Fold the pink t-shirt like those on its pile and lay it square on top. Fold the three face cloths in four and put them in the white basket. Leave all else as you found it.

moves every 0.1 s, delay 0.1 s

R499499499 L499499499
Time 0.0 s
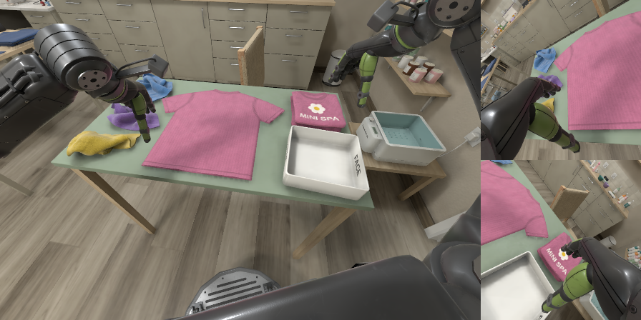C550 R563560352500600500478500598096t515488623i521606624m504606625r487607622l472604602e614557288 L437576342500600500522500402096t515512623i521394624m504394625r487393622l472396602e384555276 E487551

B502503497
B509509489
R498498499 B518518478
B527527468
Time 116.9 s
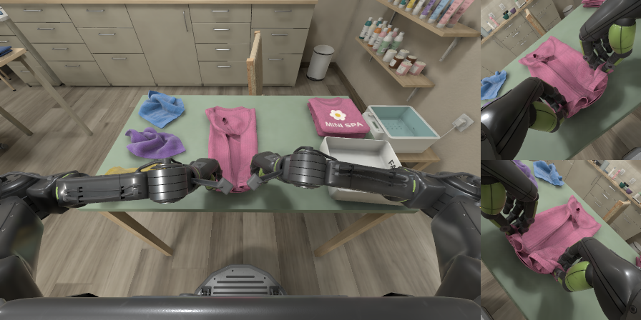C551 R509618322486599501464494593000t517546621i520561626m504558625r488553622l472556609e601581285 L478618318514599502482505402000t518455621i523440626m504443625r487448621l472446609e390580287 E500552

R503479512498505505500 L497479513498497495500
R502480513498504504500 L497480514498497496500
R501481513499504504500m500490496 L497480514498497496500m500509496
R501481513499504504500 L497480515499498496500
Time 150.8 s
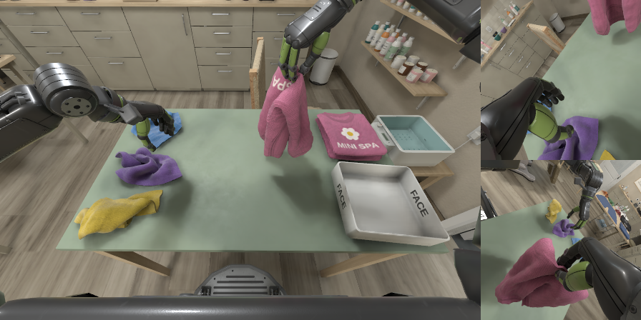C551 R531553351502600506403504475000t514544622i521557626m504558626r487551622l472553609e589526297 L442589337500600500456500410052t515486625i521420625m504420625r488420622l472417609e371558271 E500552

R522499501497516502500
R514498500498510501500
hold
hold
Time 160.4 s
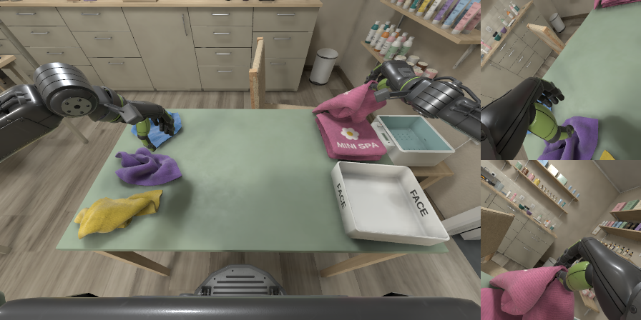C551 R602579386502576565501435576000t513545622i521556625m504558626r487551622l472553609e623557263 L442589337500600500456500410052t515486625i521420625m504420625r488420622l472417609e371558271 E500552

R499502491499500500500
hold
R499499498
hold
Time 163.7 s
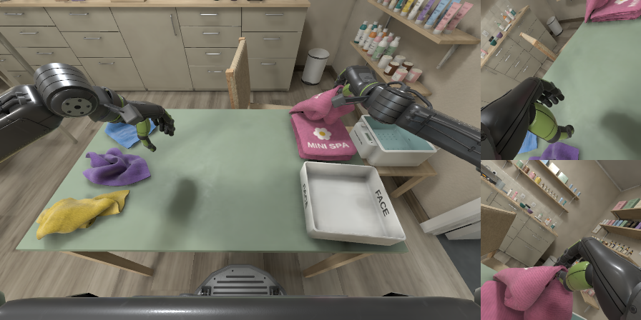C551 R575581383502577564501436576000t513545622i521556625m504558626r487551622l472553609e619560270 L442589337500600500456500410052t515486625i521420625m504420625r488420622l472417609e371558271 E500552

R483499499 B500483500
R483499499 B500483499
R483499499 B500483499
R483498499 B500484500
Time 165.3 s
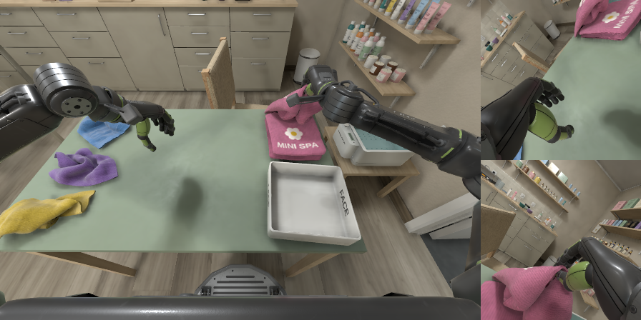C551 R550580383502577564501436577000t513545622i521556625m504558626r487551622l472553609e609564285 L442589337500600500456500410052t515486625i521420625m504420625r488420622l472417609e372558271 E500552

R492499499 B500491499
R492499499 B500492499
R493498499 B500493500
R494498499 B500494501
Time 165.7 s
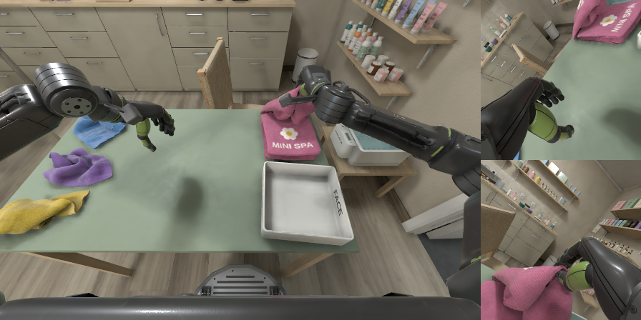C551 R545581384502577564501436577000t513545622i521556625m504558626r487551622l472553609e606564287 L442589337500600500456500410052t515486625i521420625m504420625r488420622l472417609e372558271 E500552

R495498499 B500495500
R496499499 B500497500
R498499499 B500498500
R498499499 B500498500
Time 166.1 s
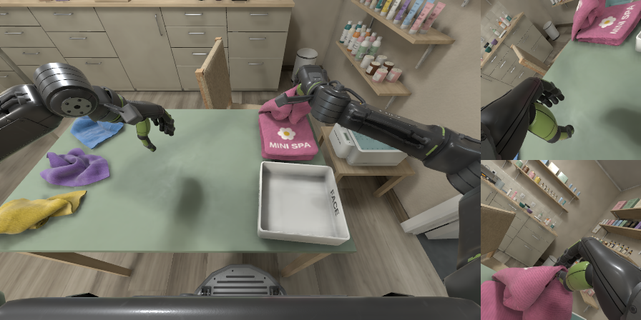C551 R543580384502577564501436577000t513545622i521556625m504558626r487551622l472553609e605565288 L442589337500600500456500410052t515486625i521420625m504420625r488420622l472417609e371558271 E500552

hold
hold
hold
hold
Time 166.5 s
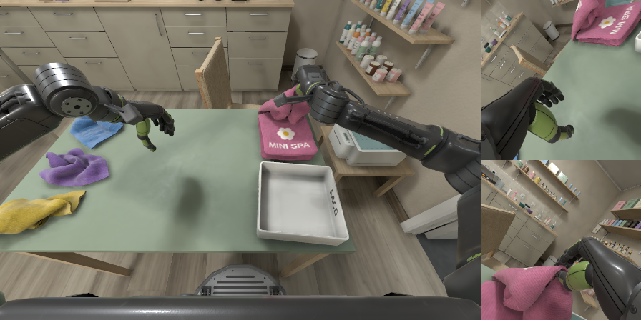C551 R542581384502577564501436577000t513545622i521556625m504558626r487551622l472553609e605565289 L442589337500600500456500410052t515486625i521420625m504420625r488420622l472417609e371558271 E500552

hold
L509500502501502499500m500501500
L519502506502505497500t501498500r500501500l500501500
L528504510503507495500t500499500i500501500
L533504512503508494500r500502500l500502500
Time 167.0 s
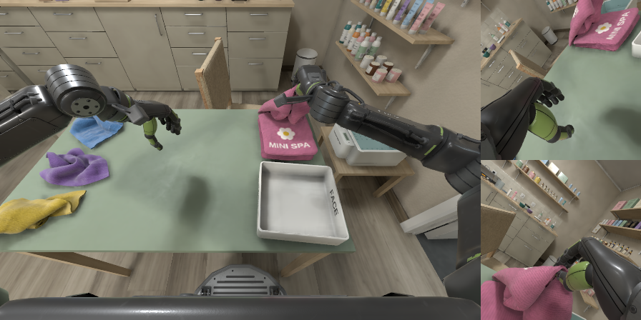C551 R542581384502577564501436577000t513545622i521556625m504558626r487551622l472553609e605565289 L446590338502600501453502412051t515486625i521420625m504420625r488420622l472417609e373559274 E500552

L536504512503509494500t500495500i500503500m500502500
L536504512504509494500t500498500m500503500r500502500l500502500
L536505513504508494500t501493499i500503500
L536505513504508493500t500500499i500501500m500501500r499502500l500502500
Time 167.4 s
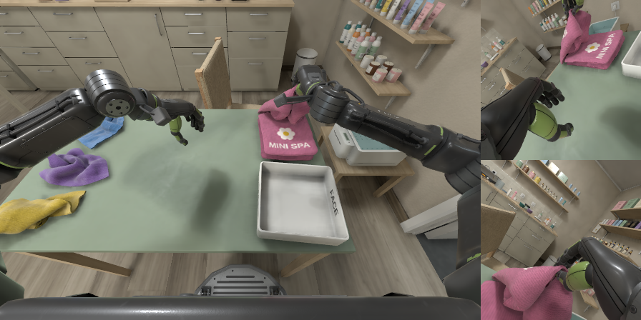C551 R542581384502577564501436577000t513545622i521556625m504558626r487551622l472553609e605565288 L464592345513599505441512420045t515483625i521423625m504423625r488422622l472420609e379564282 E500552

L536505513504509493500t500495500i500502500m500501500
L534504512504509494500t500501500i500501500r500502500l500502500e520510517
L529503510503507495500t500496500i500502500m500501500e517507514
L522502507502505496500t500502500i500501500m500501500e513505510
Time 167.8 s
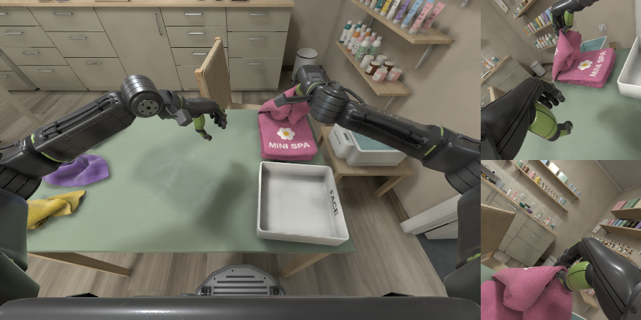C551 R542581383502577564501436577000t513545622i521556625m504558626r487551622l472553609e605565288 L478595350522597507434520428041t515479624i521424625m504424625r487424622l472421609e388569290 E500552

L511501503
L503500500501501499500
hold
hold
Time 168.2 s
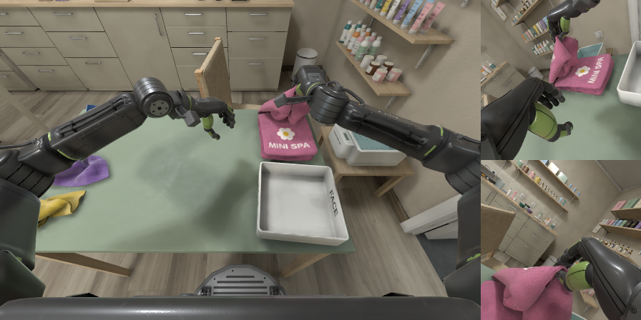C551 R542581383502577564501436577000t513545622i521556625m504559626r487551622l472553609e604565288 L484596352526596508431524432041t515481624i521425625m504425625r488424622l472422609e392571292 E500552

hold
hold
R500497501 L496497498
R500495503 L490496497499499500500
R499492506 L484495496499499501500
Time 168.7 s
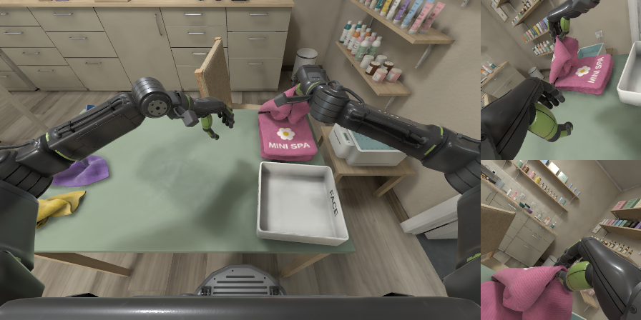C551 R542581384502577564501436577000t513545622i521556625m504559626r487551622l472553609e604565288 L483595352526596508431524432041t515481624i521425625m504425625r488424622l472422609e391571292 E500552

R499489508499500500500 L480494495499499501500
R499488509 L477493494498499502500
R499487510 L475493492497498502500
R500486510 L474492491498498502500
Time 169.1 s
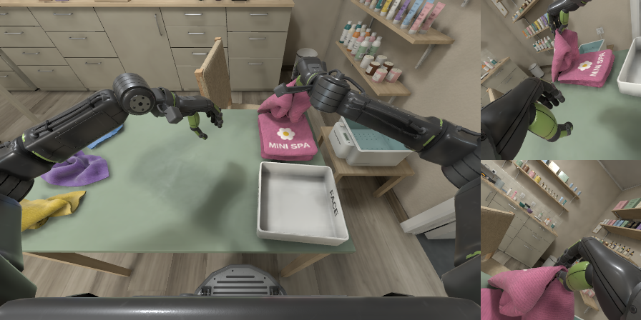C551 R542577387502577563501437577000t513545622i521556625m504559626r487551622l472553609e603563290 L475593350524597506432521430041t515481624i521425625m504425625r488424622l472422609e386569288 E500552

R500486508499500501500 L474492491498498502500
R499486506 L475494490498499502500
R499486505 L475494489498499502500
R500486504 L475495489497498502500
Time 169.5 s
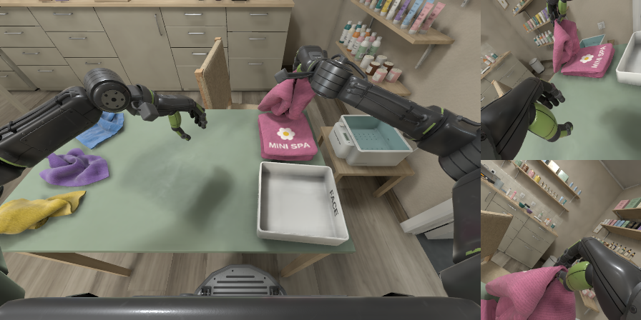C551 R542571392501578562502438578000t513545622i521556625m504559626r487551622l472553609e601560293 L462591346521598504433517428041t515481624i521425625m504425625r488424622l472422609e379566281 E500552

R500485503499500500500 L476496489497498501500
R499485501498500500500 L476497488498498501500
R498485500498500500500 L476498488498498502500
R498485499497500500500e496488504 L477499487498498502500
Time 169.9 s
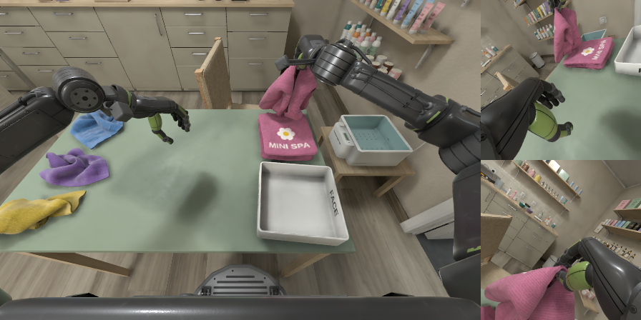C551 R542565393501579561502439579000t513545622i521556625m504558626r487551622l472553609e599557294 L451589342519598501435513425041t515481624i521425625m504425625r488424622l472422609e373563274 E500552

R498485499496500500500e497486503 L477499486499498500500
R497485499496500500500 L477498485499498500500
R496485498496500500500 L478498484499497500500
R496484497497500500500 L478499482499497500500
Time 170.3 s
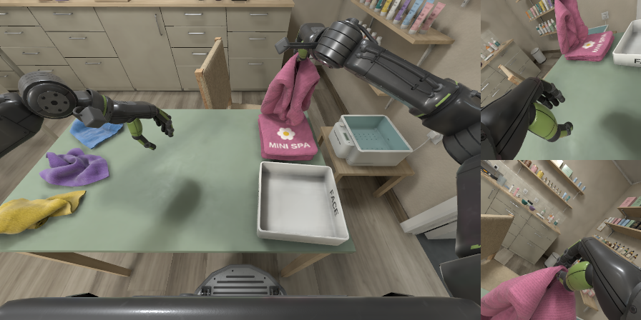C551 R541560393501582557502443582000t513545622i521556625m504558626r487551622l472553609e597552296 L442589337518598500437511423041t515481624i521425625m504425625r488424622l472422609e368560264 E500552

R496484497497500500500 L479500482500497500500
R496485496497500500500 L481499483500498500500
R496487495497500500500 L484499485499498500500
R498490496497500500500 L488499488
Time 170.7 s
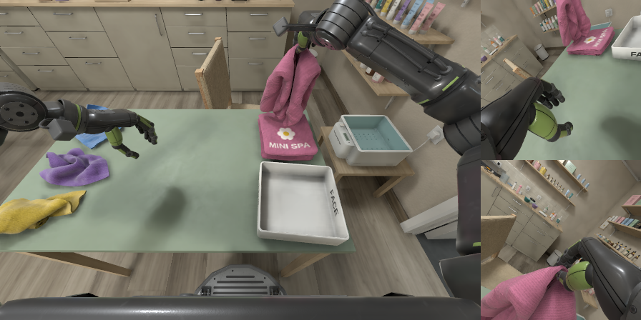C551 R538554392501585552501448585000t513545622i521556625m504558626r487551622l472553609e595548298 L432589330518598500441511420041t515481624i521425625m504425625r488424622l472422609e364556251 E500552

R499493497 L492499491500499500500
L497499495
hold
L501499499
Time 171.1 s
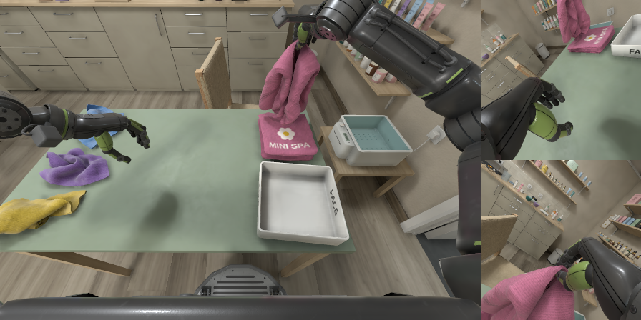C551 R537551391501587550501450587000t513545622i521556625m504558626r487551622l472553609e594546299 L428589326518598500442511419041t515481624i521425625m504425625r488424622l472422609e363553245 E500552

hold
hold
hold
hold
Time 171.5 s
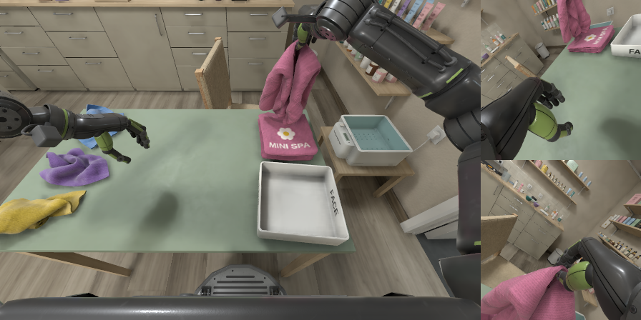C551 R537551391501587550501450587000t513545622i521556625m504558626r487551622l472553609e594546299 L428589326518598500442511419041t515481624i521425625m504425625r488424622l472422609e362553245 E500552

R503499499
hold
R502498499500500501500
hold
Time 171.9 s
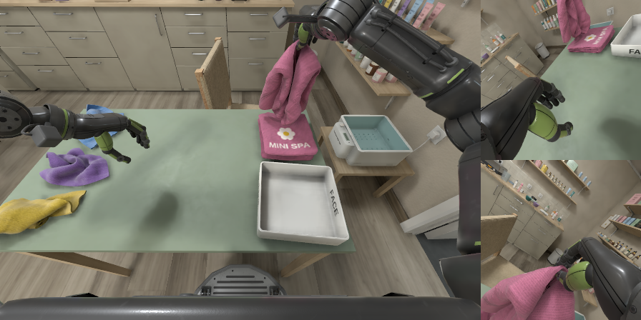C551 R538551391501587550501450587000t513545622i521556625m504558626r487551622l472553609e594546298 L428589326518598500442511419041t515481624i521425625m504425625r488424622l472422609e362553245 E500552

hold
hold
B500506500
B500517500
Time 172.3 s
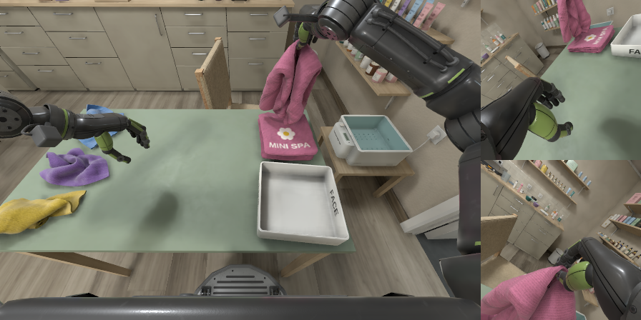C551 R538551391501587550502450587000t513545622i521556625m504558626r487551622l472553609e594546298 L428589326518598500442511419041t515481624i521425625m504425625r488424622l472422609e362553245 E500552

B500531500
R493498498 B500542500
B500549501
B500553501
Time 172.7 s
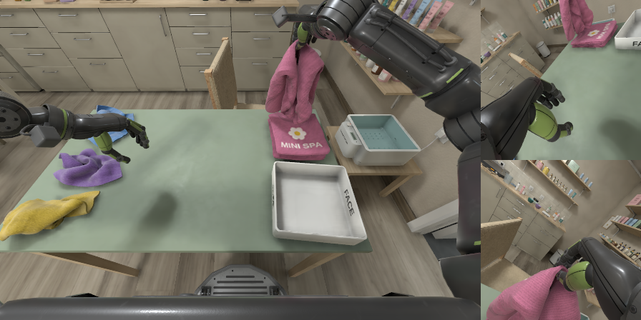C551 R537551391500587550502450587000t513545622i521556625m504558626r487551622l472553609e596546299 L428589326518598500442510419041t515481624i521425625m504425625r488424622l472422609e364553245 E500552

B500553501
B500550500
B500543500
B500533500
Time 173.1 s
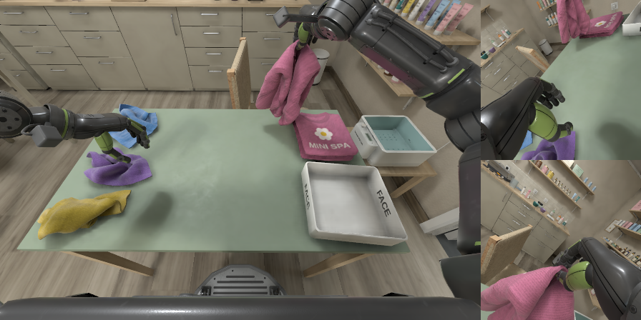C551 R538551391501587550501450587000t513545622i521556625m504558626r487551622l472553609e598546298 L429589326518598500442511419041t515481624i521425625m504425625r488424622l472422609e366553245 E500552

B500521500
L504498499500500501500 B500509500
hold
hold
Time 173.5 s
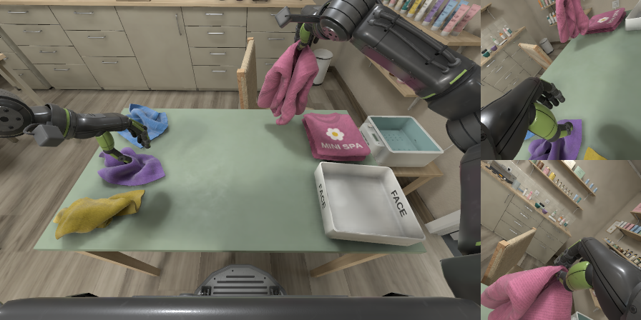C551 R539551391501587550502450587000t513545622i521556625m504558626r487551622l472553609e596546298 L429589326518598500442510419041t515481624i521425625m504425625r488424622l472422609e364553246 E500552

hold
hold
hold
L500499499
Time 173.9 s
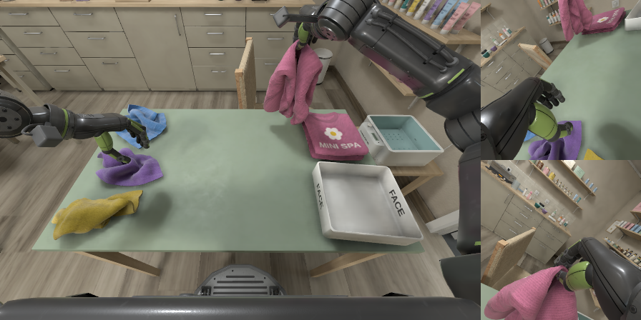C551 R538551391501587550502450587000t513545622i521556625m504558626r487551622l472553609e594546298 L428589326517598500442510419041t515481624i521425625m504425625r488424622l472422609e362553246 E500552

hold
hold
hold
hold
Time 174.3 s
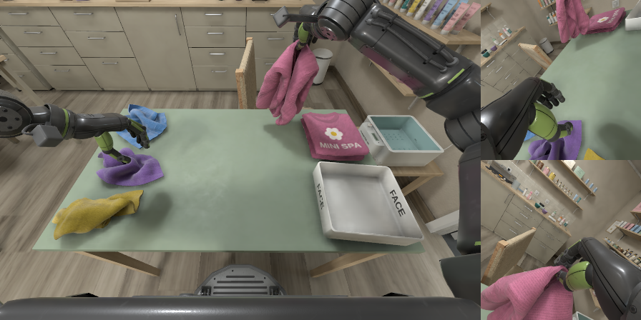C551 R538551391501587550502450587000t513545622i521556625m504558626r487551622l472553609e594546298 L428589326518598500442510419041t515481624i521425625m504425625r488424622l472422609e362553246 E500552

R492500499501500500500
R482501499502500500500
R475502499502500500500
R472501499502500500500
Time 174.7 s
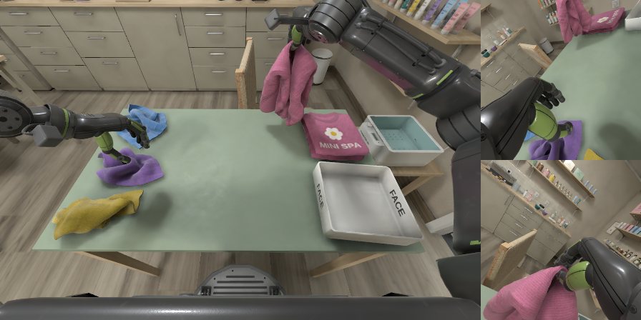C551 R532552391501586551502449586000t513545622i521556625m504558626r487551622l472553609e592546300 L428589326518598500442510419041t515481624i521425625m504425625r488424622l472422609e362553246 E500552

R470502500503500500500
R470503500503500500500
R470503499503500500500e479499509
R471501499503500500500
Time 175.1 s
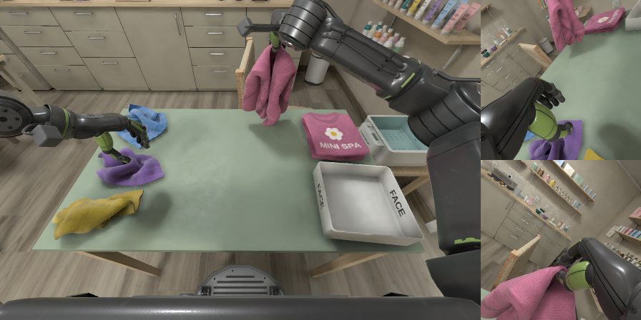C551 R519553392501584555502445584000t513545622i521556625m504558626r487551622l472553609e584547304 L428589326518598500442510419041t515481624i521425625m504425625r488424622l472422609e363553246 E500552

R475500499503501500500
R480501499
R490500499501500500500
hold
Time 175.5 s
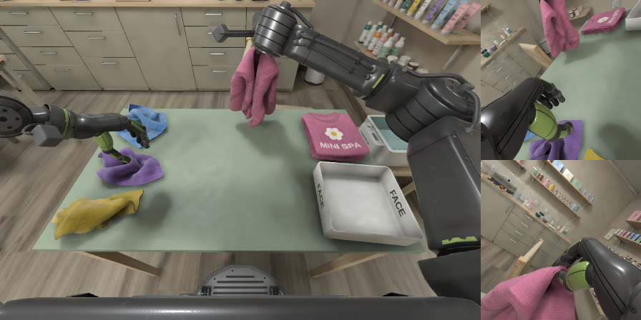C551 R509554392501582557502443582000t513545622i521556625m504558626r487551622l472553609e575547308 L429589326518598500442510419041t515481624i521425625m504425625r488424622l472422609e363553246 E500552

R502499499
hold
hold
hold
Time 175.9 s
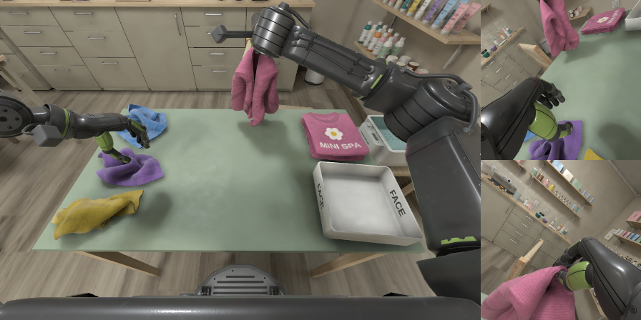C551 R509554392501582557502443582000t513545622i521556625m504558626r487551622l472553609e574547308 L429589326518598500442510419041t515481624i521425625m504425625r488424622l472422609e363553246 E500552

hold
hold
hold
hold
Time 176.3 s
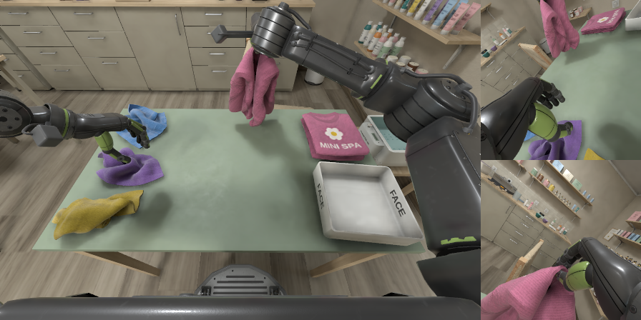C551 R509554392501582557502443582000t513545622i521556625m504558626r487551622l472553609e574547308 L429589326518598500442510419041t515481624i521425625m504425625r488424622l472422609e363553246 E500552

hold
hold
hold
hold
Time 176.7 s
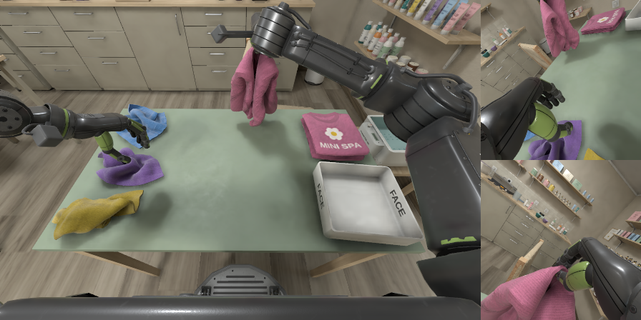C551 R509554392501582557502443582000t513545622i521556625m504558626r487551622l472553609e574547308 L429589326518598500442510419041t515481624i521425625m504425625r488424622l472422609e363553246 E500552

hold
hold
hold
hold
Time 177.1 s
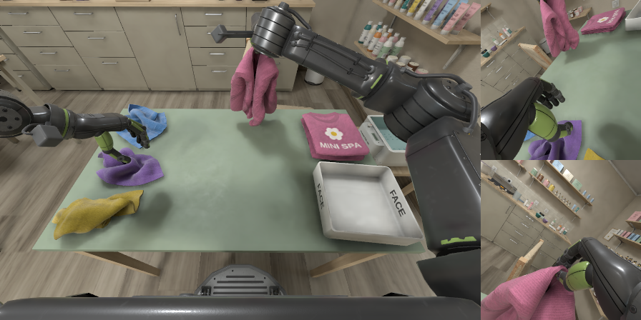C551 R509554392501582557502443582000t513545622i521556625m504558626r487551622l472553609e574547308 L429589326518598500442510419041t515481624i521425625m504425625r488424622l472422609e363553246 E500552

hold
hold
hold
hold
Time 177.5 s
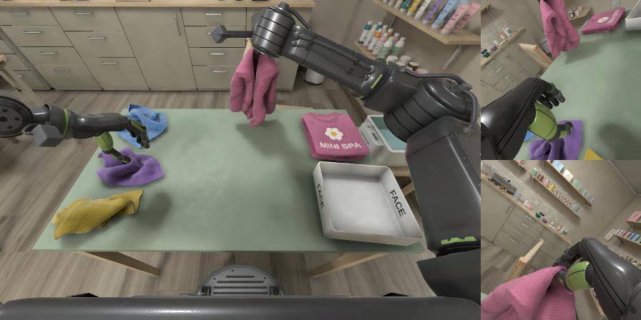C551 R509554392501582557502443582000t513545622i521556625m504558626r487551622l472553609e574547308 L429589326518598500442510419041t515481624i521425625m504425625r488424622l472422609e363553246 E500552

hold
hold
hold
hold
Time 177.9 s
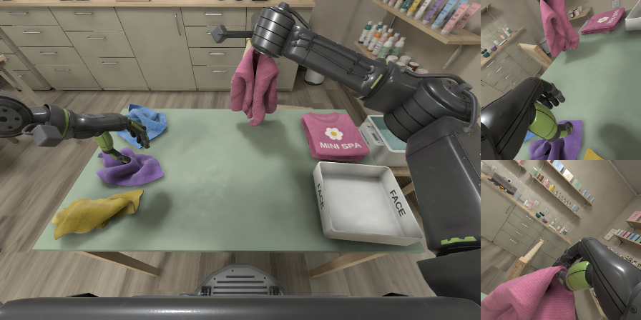C551 R509554392501582557502443582000t513545622i521556625m504558626r487551622l472553609e574547308 L429589326518598500442510419041t515481624i521425625m504425625r488424622l472422609e363553246 E500552

hold
hold
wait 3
Lt500501500i500499500r500499500l500499500
L504497503499499498500
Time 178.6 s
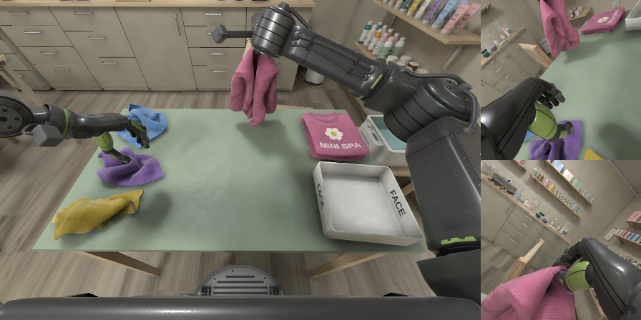C551 R509554392501582557502443582000t513545622i521556625m504558626r487551622l472553609e574547308 L429589326518598500442510419041t515481624i521425625m504425625r488424622l472422609e363553246 E500552

L507495508499497496500t500502500i500498500m500498500r500498500l500498500
L512493513498495493500t500502500
L516491518497494490500t500503500i500497500m500497500r500497500l500497500
L518489522497493488500t500503500
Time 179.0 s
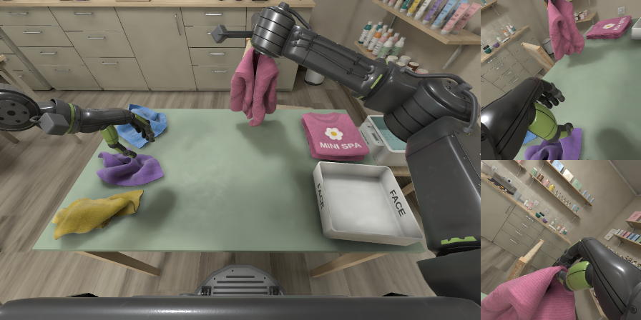C551 R509554392501582557502443582000t513545622i521556625m504558626r487551622l472553609e574547308 L431588330524597499446512417044t515483624i521424625m504423625r488423622l472421609e364555249 E500552

L520488524497492488500t500504500i500496500m500497500r500496500l500497500
L521488524496491487500
L521488524496491487500t500504500i500496500m500496500r500497500l501497500
L521488525497491487500i500498500
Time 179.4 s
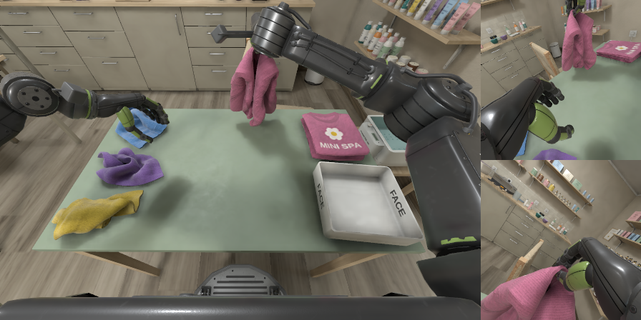C551 R508554392501582557502443582000t513545622i521556625m504558626r487551622l472553609e574547308 L442583341544590496461516409052t515487624i521419625m504420625r488419622l472417609e367560260 E500552

L522488525497491487500t500504500i500497500m500496500r500497500
L522489524496491487500l500498500
L521489524496491486500t500503500i500496500m500497500r500496500l500498501
L521489524497491486500l500499501
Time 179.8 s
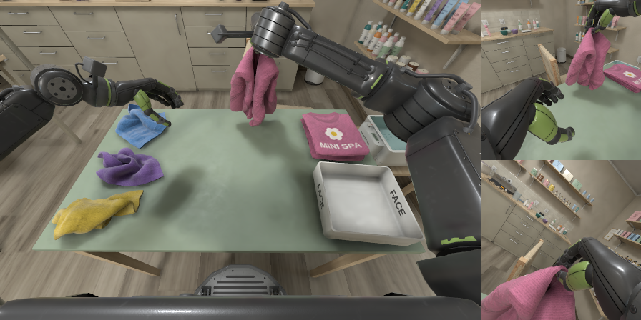C551 R508554392501582557502443582000t513545622i521556625m504558626r487551622l472553609e574547308 L452577352562579498477516404060t515490624i521416625m504416625r488416622l473414609e372564270 E500552

L522489524497491487500t500503500i500496500m500497500r500496500l500499500e513505520
L522488524496491487500i500498500l500497499e514503521
L522488524496491487500t500504500i500497500m500496500r500497500l500495499
L522489523496491487500
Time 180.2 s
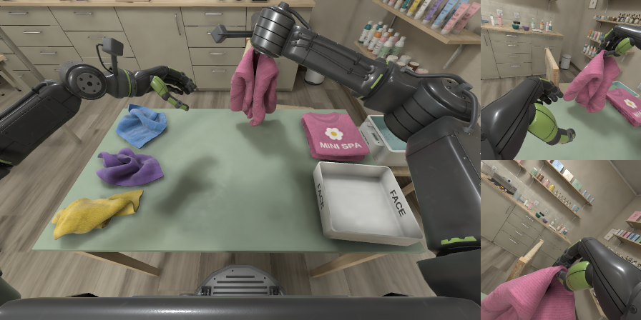C551 R508554392501582557502443582000t513545622i521556625m504558626r487551622l472553609e574547308 L461572364576564503493513401066t515493624i521413625m504413625r488412622l473411609e377566278 E500552

L522489523497491486500t500504500i500497500m500496500r500497500l500498499
L522489523497491486500l500498499
L522489523496491487500t500503500i500497500m500497500r500497500l500497499
L520489522497492488500l500499500
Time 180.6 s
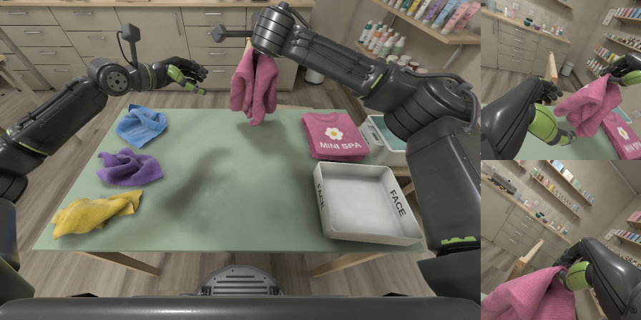C551 R508554392501582557502443582000t513545622i521556625m504558626r487551622l472553609e574547308 L471567375587548510508507401073t515497624i521410625m504409625r488409622l472408608e385569286 E500552

L518491519497493490500t500502500i500498500m500498500r500498500l500499500
L514494513498495492500l500499500
L510494508499496494500i500499500
L505497504
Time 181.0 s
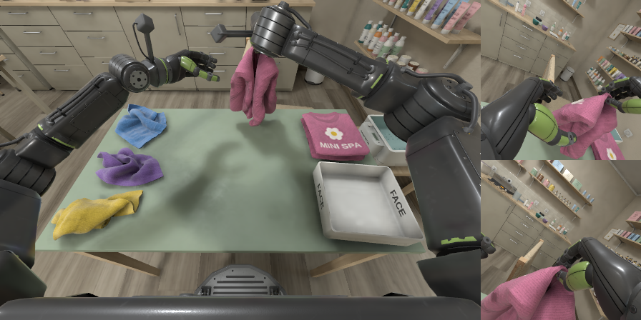C551 R508554392501582557502443582000t513545622i521556625m504558626r487551622l472553609e574547308 L478564382592537516517501401077t514499624i521408625m504407625r488407622l472406608e392571293 E500552

hold
hold
hold
R501499492498500500500 L498499499500501502500t501499500i500501500m500501500l500499500
R500498484496500500500 L496499499499502505500i499500500m501500500r500502499l500501500
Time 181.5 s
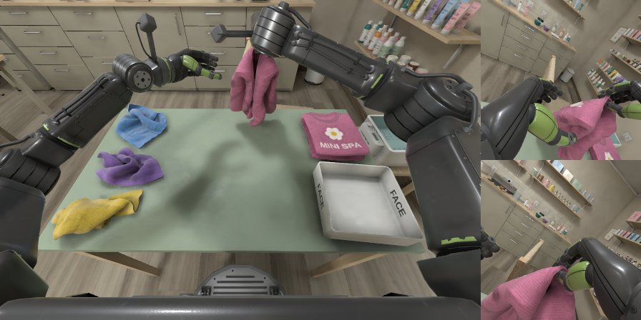C551 R508554392501582557502443582000t513545622i521556625m504558626r487551622l472553609e574547308 L479563383592534518519500402078t514499624i521407625m504407625r488407622l473407608e394572294 E500552

R499497474494500500500 L493499500499503508500t501493501i500503500m500502500
R499498466491500500500e505492498 L490500501499505511500t500496500i500505500m500505500r500503500l500503501
R499498462489500500500e504489498 L489501501499506512500t500489500m500503500r500503500
R499497460489500501500 L488502500499506512500t500498500i500504500m500504500r500505500l500504501
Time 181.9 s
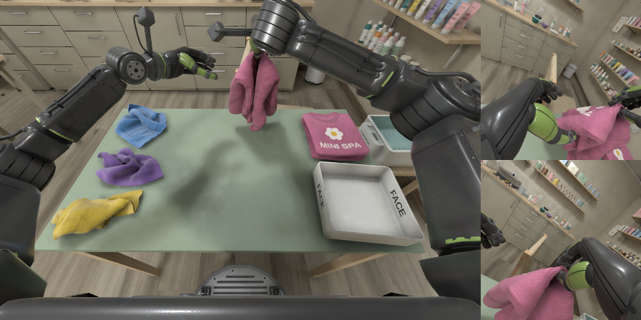C551 R508554382501587550502450587000t513545622i521556625m504558626r487551622l472553609e576545307 L475564384589544513514501401071t515495625i521410625m504409625r488409621l473408608e393568294 E500552

R498498460489500501500 L488504500499506513500t500495500i500503500l500503501
R498498460488500500500 L488503501499506513500t500488499i500508500m500506500r500505500l500504501
R499498460488500500500 L488505500499506513500t500499500i500501500m500501500
R499498459488500500500e500491499 L487505500499506513500t500490499i500506500m500504500r500503500l500504500
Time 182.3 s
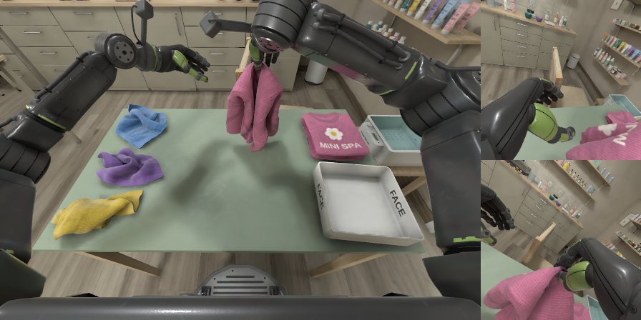C551 R507554364500594535502465594000t513545622i521556625m504558626r487551622l472553609e578543306 L469567384579561504504501400059t515488624i521415625m504413625r488414621l473412609e394564296 E500552

R499498459488500500500e499489499 L487506500500506513500t500505500i500501500m500503500r500502500
R498498460488500500500e501482497 L487506499501505513500t500502500i500503500m500505500r500503500l500503500
R498499460488500500500e504475494 L487508499501505513500r500502500l500501500
R499500460487500500500e504475493 L486509499501505513500t500501500m499500500r500503500l500502500
